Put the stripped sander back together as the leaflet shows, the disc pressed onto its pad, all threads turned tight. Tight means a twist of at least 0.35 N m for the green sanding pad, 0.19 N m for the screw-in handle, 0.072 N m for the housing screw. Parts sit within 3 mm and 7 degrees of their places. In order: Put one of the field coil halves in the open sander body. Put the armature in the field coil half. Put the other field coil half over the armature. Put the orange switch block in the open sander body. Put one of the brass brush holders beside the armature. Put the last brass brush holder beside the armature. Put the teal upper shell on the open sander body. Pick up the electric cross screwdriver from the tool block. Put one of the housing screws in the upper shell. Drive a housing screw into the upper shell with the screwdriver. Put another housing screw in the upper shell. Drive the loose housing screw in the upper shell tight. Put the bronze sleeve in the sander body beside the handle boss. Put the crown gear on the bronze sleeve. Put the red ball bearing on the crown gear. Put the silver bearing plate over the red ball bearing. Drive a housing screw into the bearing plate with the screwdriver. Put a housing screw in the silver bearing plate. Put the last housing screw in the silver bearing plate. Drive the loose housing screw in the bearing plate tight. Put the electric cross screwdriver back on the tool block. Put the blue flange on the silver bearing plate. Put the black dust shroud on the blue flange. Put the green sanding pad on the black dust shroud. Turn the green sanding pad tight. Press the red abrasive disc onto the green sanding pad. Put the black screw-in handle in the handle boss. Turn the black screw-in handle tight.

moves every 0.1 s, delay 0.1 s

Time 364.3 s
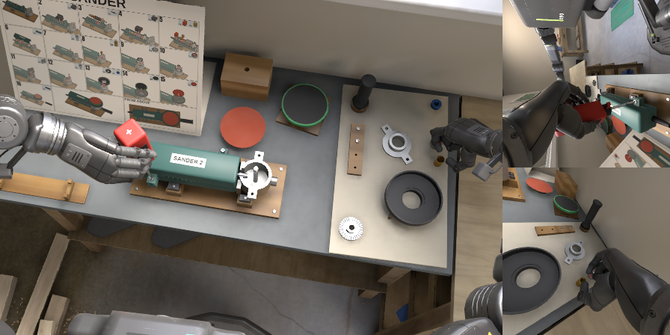C569 R605777362486599491446500584008t518531606i518563608m507544574r490540566l479539560e602724276 L451731344553570549434498575036t514479624i519429625m504428625r487429621l473412610e352704293

L500506499
hold
hold
hold
hold
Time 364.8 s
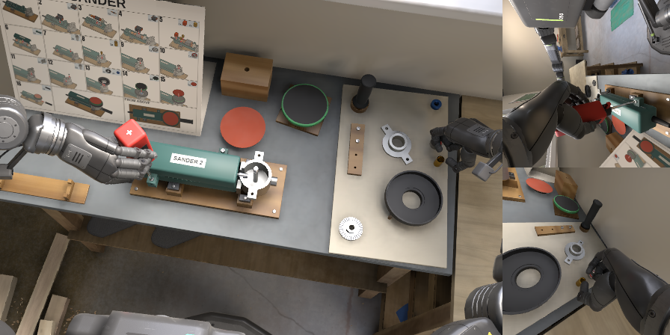C569 R605776362486599491446500584008t518531606i518563608m507544574r490540566l479539560e602724276 L451731344553570549434498575036t514479624i519429625m504428625r487429621l473412610e352704293

hold
hold
hold
hold
hold
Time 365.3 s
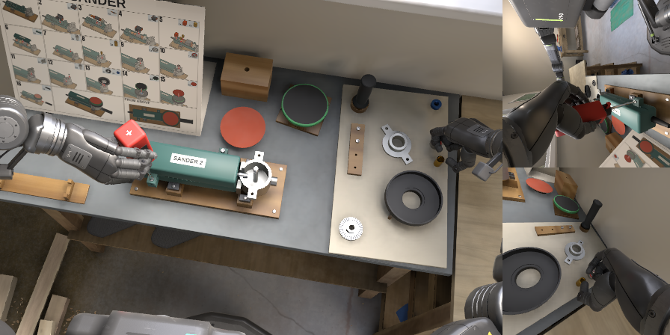C569 R605777362486599491446500584008t518531606i518563608m507544574r490540566l479539560e602724276 L451731344553570549434498575036t515479624i519429625m504429625r487429621l473412610e352704293

hold
hold
hold
L500505499
hold
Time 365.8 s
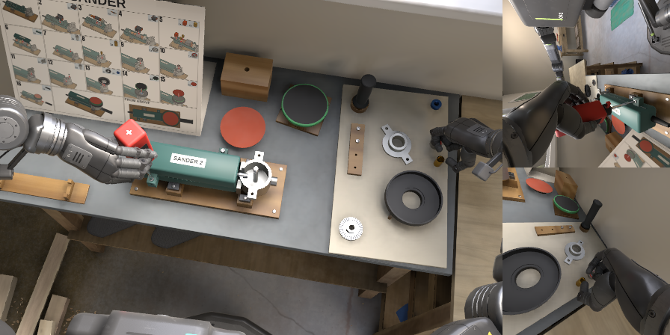C569 R605777362486599491446500584008t518531606i518563608m507544574r490540566l479539560e602724276 L451731344552570549433498574035t516479624i519428625m504428625r487429621l473412610e352704293

Lt503460484i502526492m500513495r501505499
hold
Lt500462486i501529491m501515495
hold
hold
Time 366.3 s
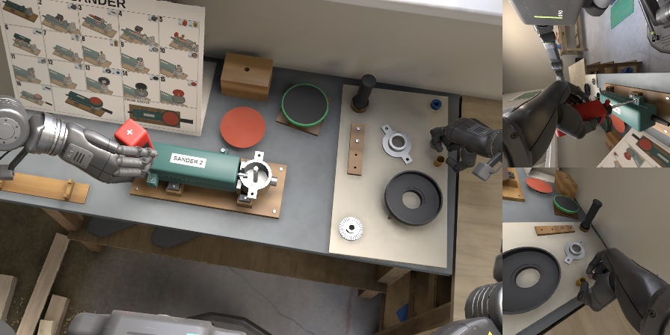C569 R605777362486598491446500584008t518531606i518563608m507544574r490540566l479539560e602724276 L451731344551570550432497574035t518477624i519426626m502428626r488429621l473412610e352704293

Lt499462485
hold
hold
Lt498462485m502514494
hold
hold
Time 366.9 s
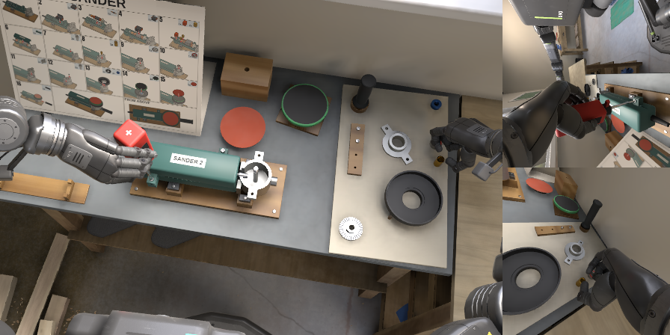C569 R605777362486599491446500584008t518531606i518563608m507544574r490540566l479539560e602724276 L451731344552570550432497574035t517477624i519426626m503428626r488429621l473412610e352704292

hold
hold
hold
L500502499499500500500t498462486
L500500499499499500500
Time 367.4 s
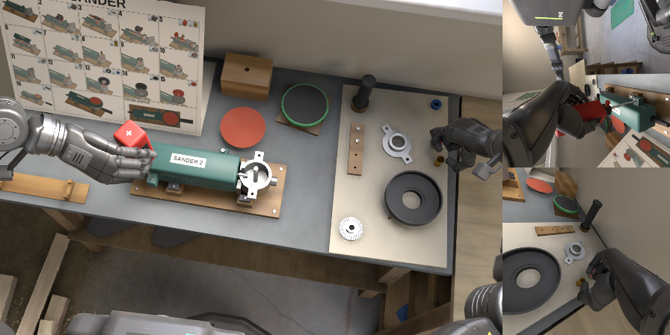C569 R605776362486599491446500584008t518531606i518563608m507544574r490540566l479539560e602724276 L451731344552570550433498574035t516477624i519426626m503428626r488429621l473412610e352704292

L501497499499498500500
L501495498500498500500
L501492498500497500500t497461485i501527491
L500490498500497499500
L500488498501497499500
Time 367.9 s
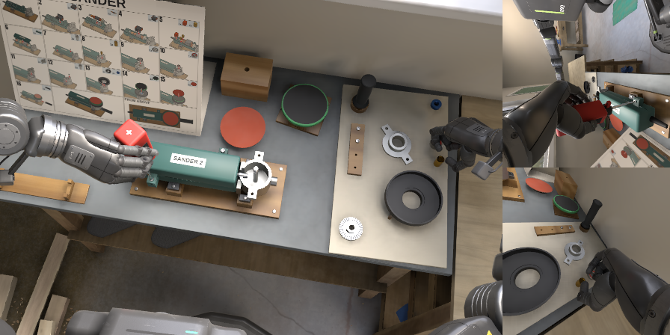C569 R605777363486598490446500584008t518531606i518563608m507544574r490540566l479539560e602724276 L451731344548571552428498570036t516478624i521427626m504428625r488429621l473412610e352704292

L500485497501497499500t503458482i499525492m500513496
L500487496500498500500t507457482i499522493
L502485500
Re499501501 L511480505500501500500e509488513
L522478510500502500500
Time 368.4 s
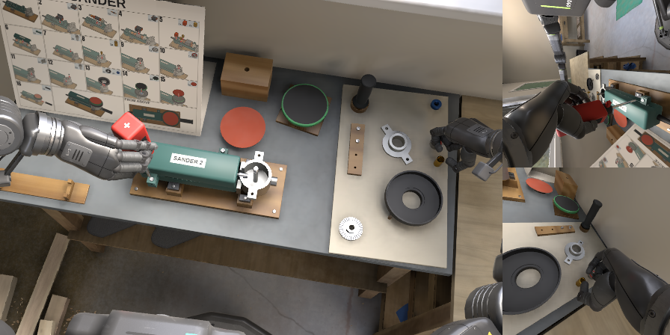C569 R605776362486599491446500584008t518531606i518563608m507544574r490540566l479539560e602724276 L452724344547570554426498567035t517478624i522428625m504428625r488429621l473412610e352702292

L535485515500503501500i498525493
L544496518500504501500
L548501519500505500500e537491539
L547502519501505500500e538492535
L543502518501504500500t500459483i501526492e538494531
